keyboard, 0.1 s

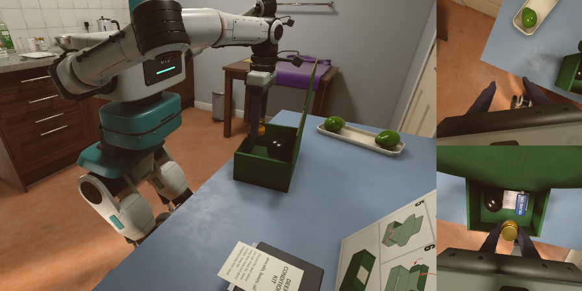R 118 308 681, -1 100 0, -42 -1 -91, 45. L 214 250 1034, 17 99 2, 2 1 -100, 76. Base. Camera 438, 0 48 88, 100 -1 0

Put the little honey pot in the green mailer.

R> d2 f25 w3 q1 x5
